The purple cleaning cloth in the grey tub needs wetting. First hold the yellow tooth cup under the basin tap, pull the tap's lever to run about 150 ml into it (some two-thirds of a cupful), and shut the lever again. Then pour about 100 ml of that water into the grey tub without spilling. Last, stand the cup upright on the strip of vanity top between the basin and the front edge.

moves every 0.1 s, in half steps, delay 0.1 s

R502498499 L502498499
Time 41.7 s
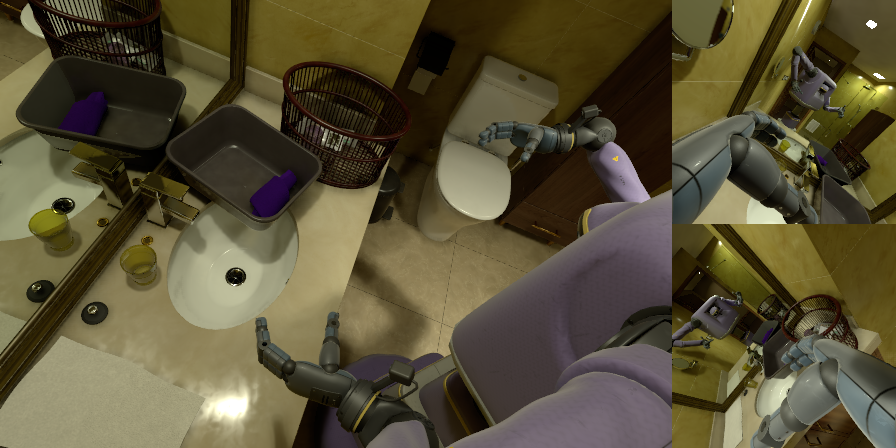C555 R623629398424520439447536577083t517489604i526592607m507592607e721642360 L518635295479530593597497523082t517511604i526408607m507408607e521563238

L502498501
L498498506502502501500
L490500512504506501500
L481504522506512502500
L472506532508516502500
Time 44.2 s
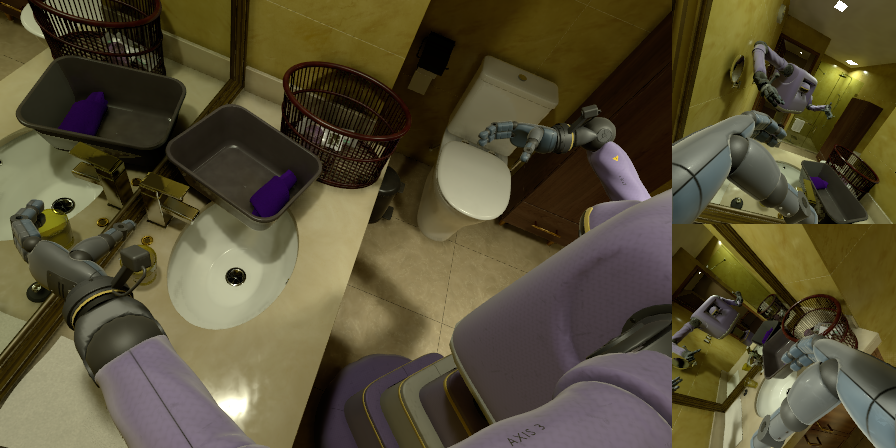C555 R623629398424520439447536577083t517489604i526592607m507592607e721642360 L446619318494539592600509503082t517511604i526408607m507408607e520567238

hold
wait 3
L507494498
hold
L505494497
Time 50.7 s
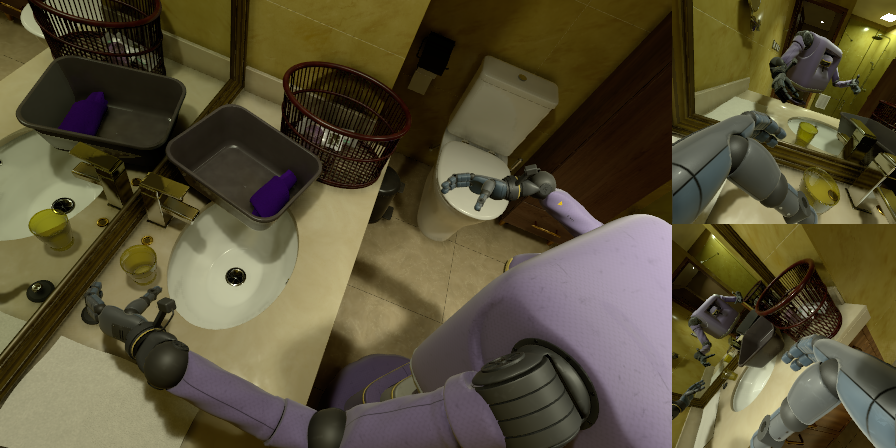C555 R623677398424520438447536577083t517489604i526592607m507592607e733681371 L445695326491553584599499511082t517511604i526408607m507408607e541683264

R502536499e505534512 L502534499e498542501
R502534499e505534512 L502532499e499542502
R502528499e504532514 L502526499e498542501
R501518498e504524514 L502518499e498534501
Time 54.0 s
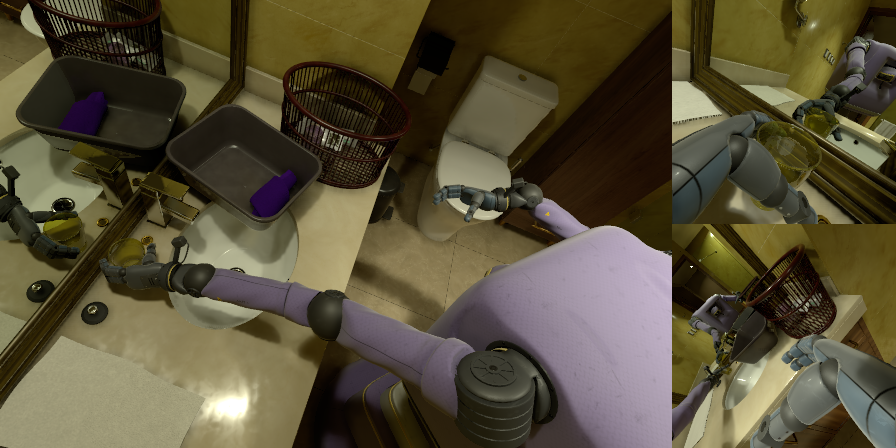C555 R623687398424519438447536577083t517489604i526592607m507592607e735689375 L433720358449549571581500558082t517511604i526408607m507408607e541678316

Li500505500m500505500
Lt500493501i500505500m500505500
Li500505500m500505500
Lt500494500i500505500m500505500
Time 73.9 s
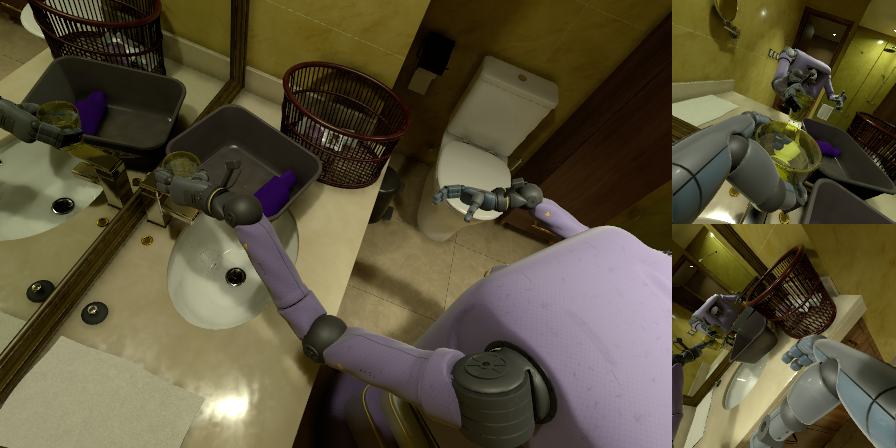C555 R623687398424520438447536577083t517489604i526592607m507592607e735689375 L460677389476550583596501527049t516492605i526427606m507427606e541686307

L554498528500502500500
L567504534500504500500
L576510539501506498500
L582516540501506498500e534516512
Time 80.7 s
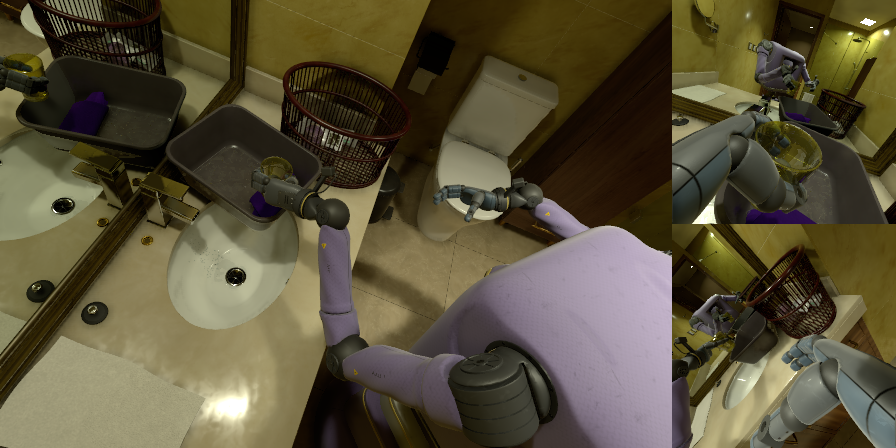C555 R623687398424519438447536577083t517489604i526592607m507592607e735689375 L510682398488553584599502513049t516492605i526427606m507427606e555698302

L588500448503514497500e530530446
L586502448503514497500e531528444
L580514448502514499500
L574528453502516499500
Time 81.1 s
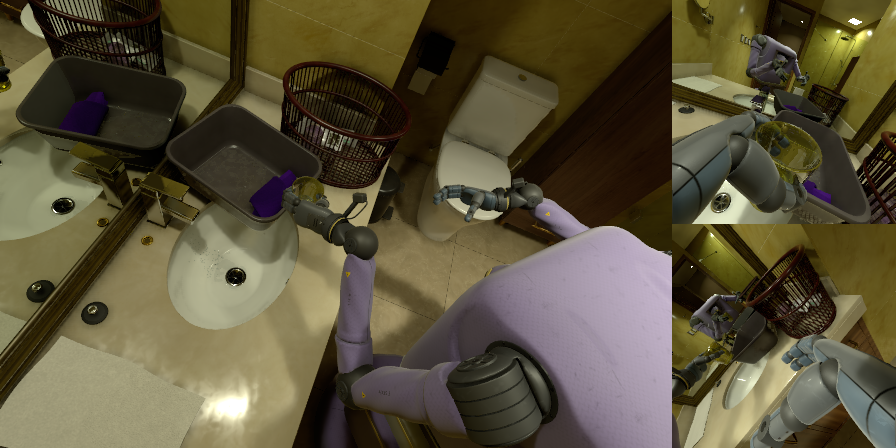C555 R623687398424519438447536577083t517489604i526592607m507592607e735689375 L531684386499550586600499501049t516492605i526427606m507427606e563706286

L562546458502518499500e539520428
L551562461502518499500
L544574465500518500500
L538580469500518500500
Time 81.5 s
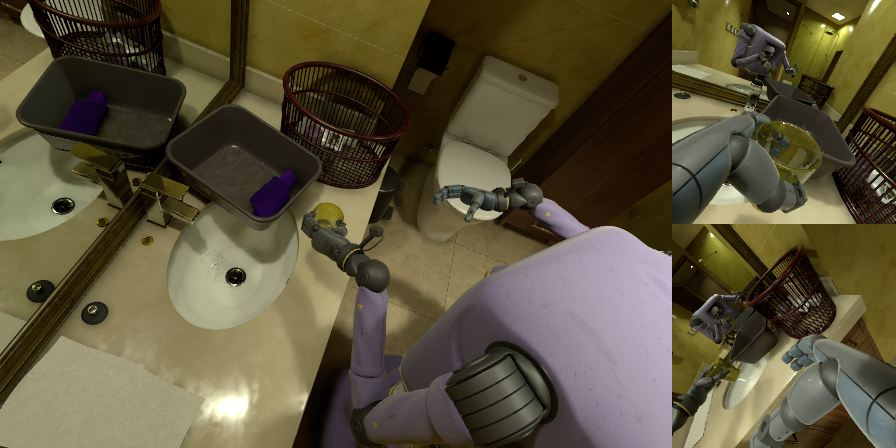C555 R623687398424519438447536577083t517489604i526592607m507592607e735689375 L543697378511549586599499488049t516492605i526427606m507427606e571709269

L530578475500514500500e511496439
L525570480500510500500
L518558487500506500500
L512544493500504500500
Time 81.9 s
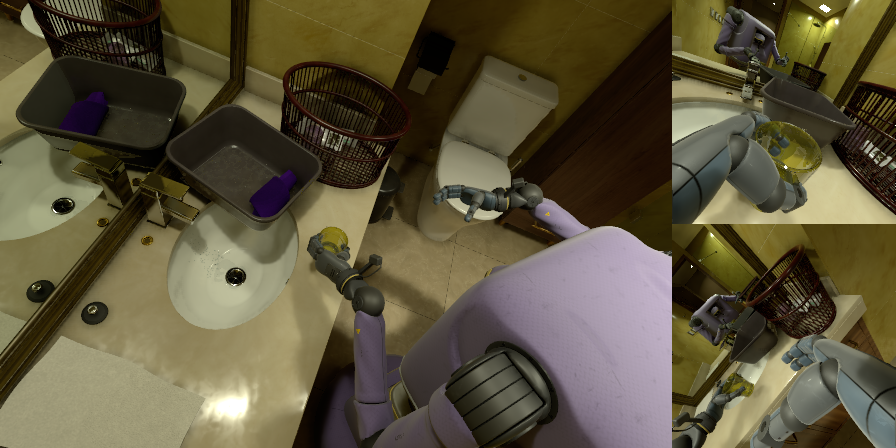C555 R623687398424519438447536577083t517489604i526592607m507592607e735689375 L549713374518549585598499480049t516492605i526427606m507427606e575709259

L507528496
L503516497
hold
L501500498
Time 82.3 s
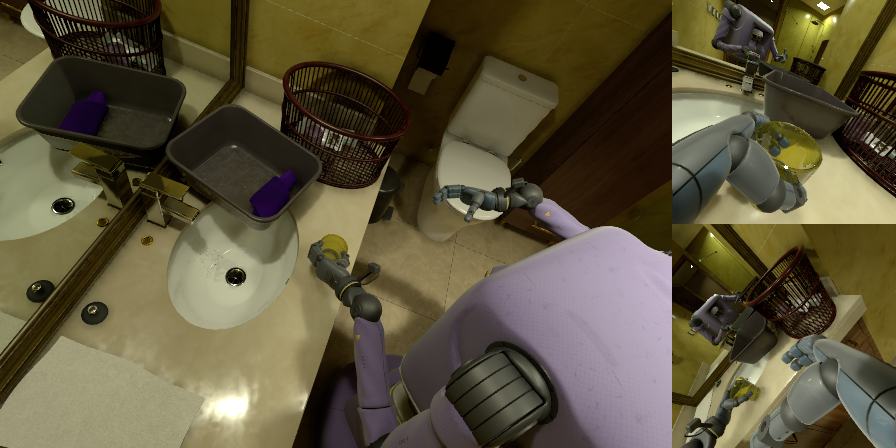C555 R623687398424519438447536577083t517489604i526592607m507592607e735689375 L550718374519549585598499479049t516492605i526427606m507427606e577709258

hold
hold
hold
hold
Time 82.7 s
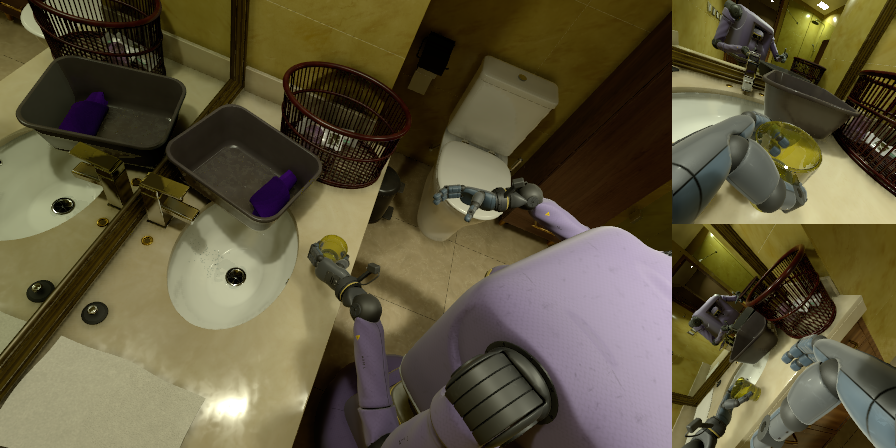C555 R623687398424519438447536577083t517489604i526592607m507592607e735689375 L550718374519549585598499479049t516492605i526427606m507427606e577709258

L501500498
L501504498
L499508498
L499508498
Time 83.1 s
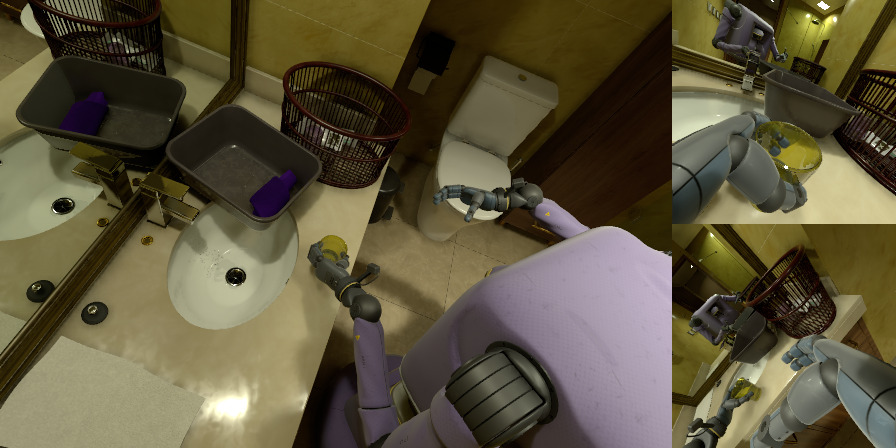C555 R623687398424519438447536577083t517489604i526592607m507592607e735689375 L550719374519549585598499479049t516492605i526427606m507427606e577709258

L501508498
L501508498
L501508498
L501506498
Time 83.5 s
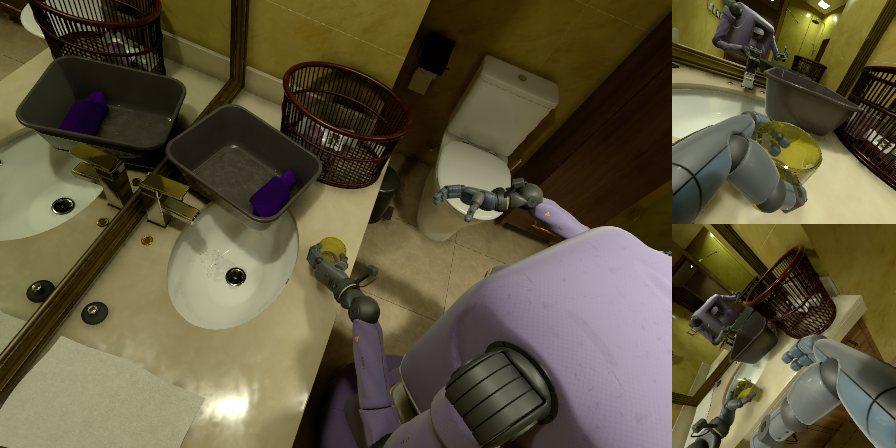C555 R623687398424519438447536577083t517489604i526592607m507592607e735689375 L550722374519549585598499479049t516492605i526427606m507427606e578709257

L501506498
L501496498
hold
hold
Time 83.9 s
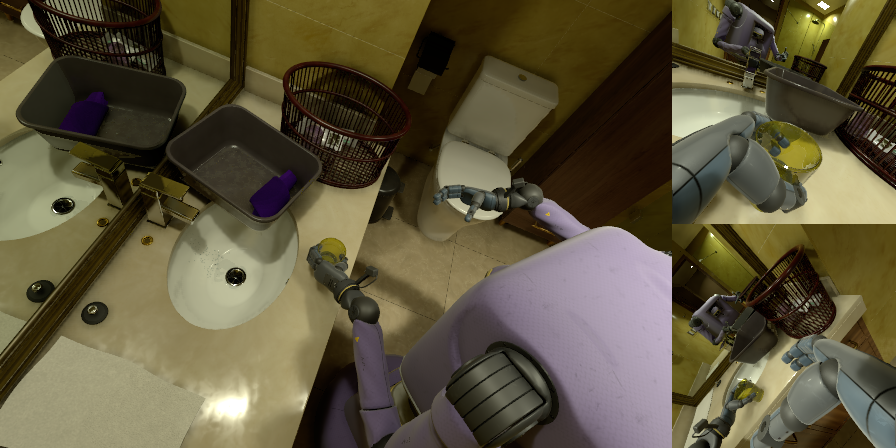C555 R623687398424519438447536577083t517489604i526592607m507592607e735689375 L550722374519549585598499479049t517492605i526427606m507427606e578709258

hold
hold
hold
hold
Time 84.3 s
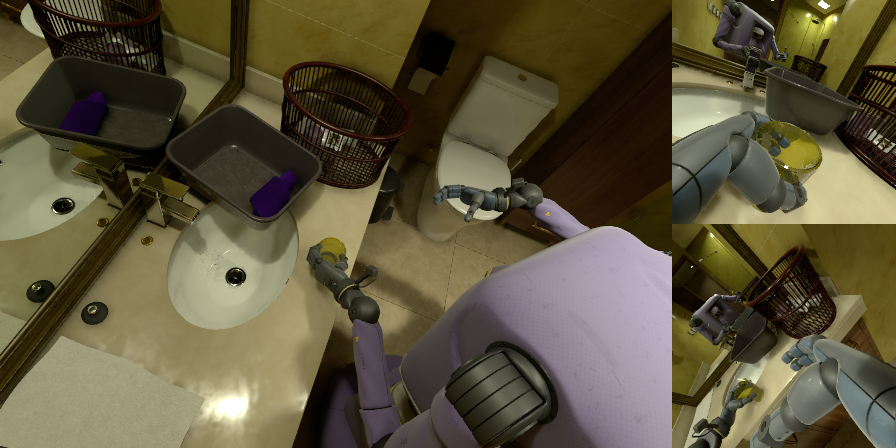C555 R623687398424519438447536577083t517489604i526592607m507592607e735689375 L550722374519549585598499479049t517492605i526427606m507427606e578709258

L499498498t501481498i500515498m500509499
Lt500495500i500503500m500502500
L501498498t500502500i500498500m500498500
Lt500503500i500496500m500496500
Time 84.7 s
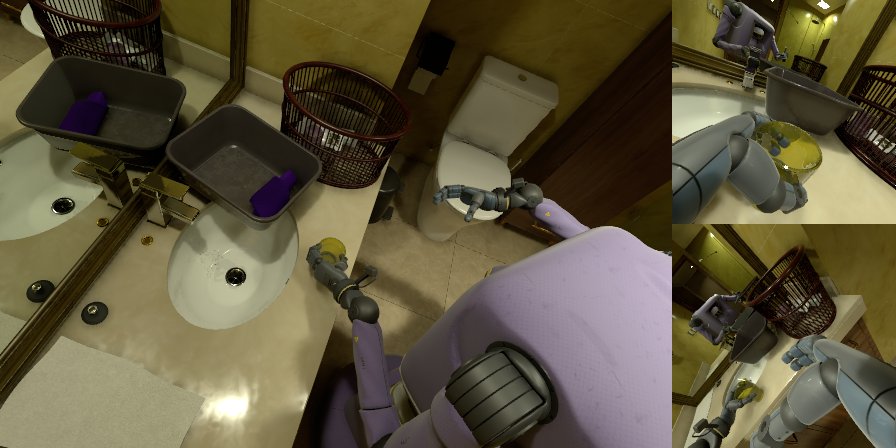C555 R623687398424519438447536577083t517489604i526592607m507592607e735689375 L550722374519549585598499479052t516494605i526426606m507426606e578709258

Lt500507500i500494500m500494500
Lt501517499i500481500m500482500
Lt501518498i500483500m500485500
Lt501512499i500488500
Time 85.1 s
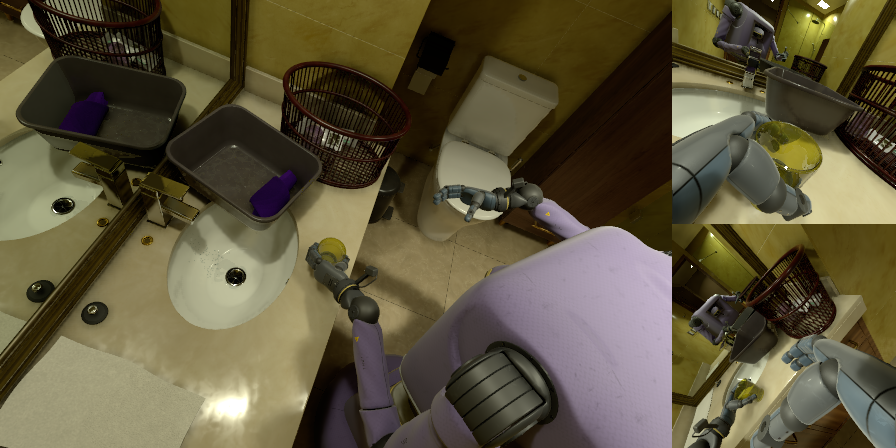C555 R623687398424519438447536577083t517489604i526592607m507592607e735689375 L550722374519549585598499479074t517505605i526415607m507415607e578709258

Lt500503499
Li500499500
hold
hold
